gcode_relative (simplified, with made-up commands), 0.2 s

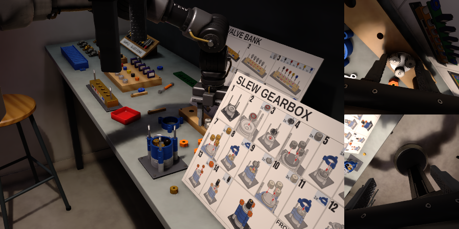R 367 -19 444, 0 0 -100, -25 -97 0, 110. L 583 514 35, 0 0 -100, 88 -47 0, 56. Camera 385 -447 567, 7 89 -46, 100 -9 -1

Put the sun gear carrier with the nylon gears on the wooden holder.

T2 G91 G1 X0.1 Y0.0 Z3.2
